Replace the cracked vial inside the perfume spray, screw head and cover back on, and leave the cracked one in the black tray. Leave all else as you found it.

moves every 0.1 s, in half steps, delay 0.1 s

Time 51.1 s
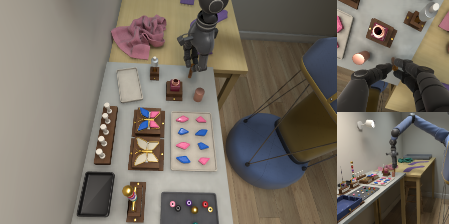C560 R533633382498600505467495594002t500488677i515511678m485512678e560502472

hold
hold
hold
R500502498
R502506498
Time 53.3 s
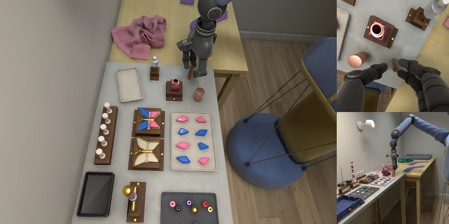C560 R533638382498600505467495594024t500476677i515523678m485522678e558505472

hold
R502476500
R502452500
R502432498
R496430498t500496500i500503500m500504500e524466506
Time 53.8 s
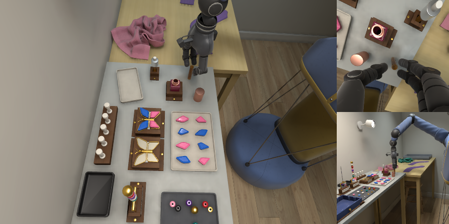C560 R533632382498600505467495594024t500476677i515523678m485522678e562501474

R462446503t500494500i500506500m500506500e514476501
R427468508500500498500e500496496
R403486512498500498500e491510493
R397494512
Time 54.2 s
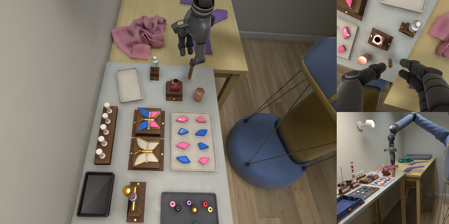C560 R525622383499600505467495594033t500471677i515527678m485527678e563498473

R399496512
R407496511500500502500
R427500508
R449504506
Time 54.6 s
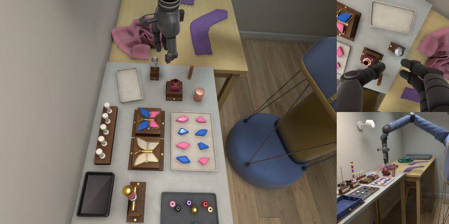C560 R501622386500600503467497594036t500470677i515528678m485528679e559501469

R476502502500500502500
hold
hold
hold
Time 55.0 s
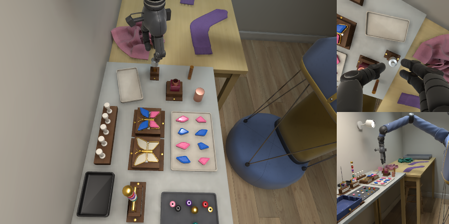C560 R496623387500600503467497594036t500470677i515529678m485528679e559502468

hold
hold
R502514498e494508500
R502530498t500501500i500499500m500498500e490516499
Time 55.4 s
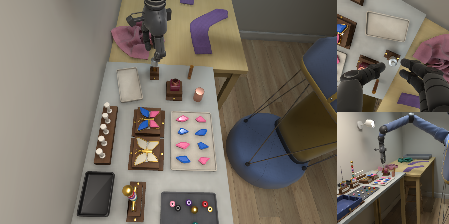C560 R496623387499600503467497594036t500470677i515529678m485528679e559502468

R502536498t500504499i500497499m500496499
R502534498t500504500i500496500
R504530498t500505500i500495500m500494500
R504526498t500505500
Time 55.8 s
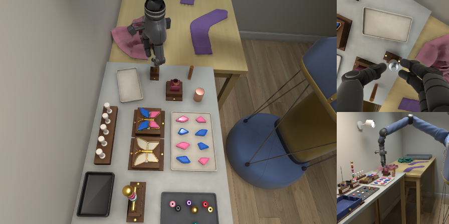C560 R496632387500600503467497594028t500474677i515525678m485524678e556506467

R502514498t500505500i500495500m500496500
Rt500505500i500495500m500495500
Rt500505500i500495500m500495500
Rt500499500i500495500m500499500
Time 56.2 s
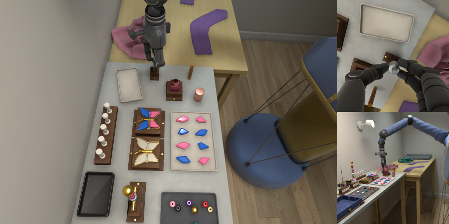C560 R496634387499600503467497594019t500479677i515520678m485520679e555507467

Rt500502499i500499500m500498499
Rt500507498i500497499m500494498
Rt500513495i500494497m500491497
R502492498t500511496
